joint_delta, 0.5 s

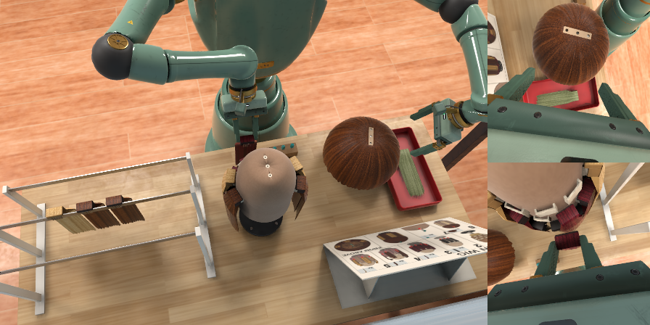R joints 110 30 -116 133 -147 91 84, 409 -113 277, 45 -3 -89, -4 -100 1, 37. L joints 73 59 -73 73 144 -109 -66, 479 364 236, -18 -46 -87, -93 38 0, 110. Torso joints 355. Base. Camera 920 -231 1205, -42 9 -90, 20 98 0

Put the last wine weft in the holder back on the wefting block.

R455352544352530588589463 L500500500500500500500500 B500500500
